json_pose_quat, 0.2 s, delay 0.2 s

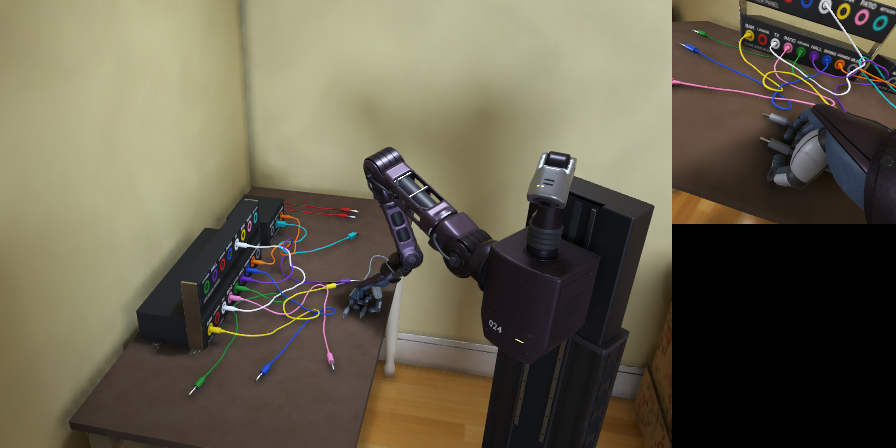R 123 -445 2, 37 23 -90, 52 -85 0, 14, tips 14 21 90, 14 58 92, 6 37 63, -9 34 56, -18 33 50. Base. Camera 1089 593 1054, -56 -67 -48, -77 63 1
{"arm": {"position": [0.123, -0.445, 0.002], "rotation": [0.062, -0.938, -0.264, -0.215], "gripper": 0.014, "thumb": [0.014, 0.021, 0.090], "index": [0.014, 0.058, 0.092], "middle": [0.006, 0.037, 0.063], "ring": [-0.009, 0.034, 0.056], "little": [-0.018, 0.033, 0.050]}, "base": [0.000, 0.000, 0.000]}

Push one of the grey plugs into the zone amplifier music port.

{"arm": {"position": [0.123, -0.445, 0.000], "rotation": [0.060, -0.940, -0.258, -0.216], "gripper": 0.008, "thumb": [0.014, 0.025, 0.090], "index": [0.015, 0.053, 0.092]}}
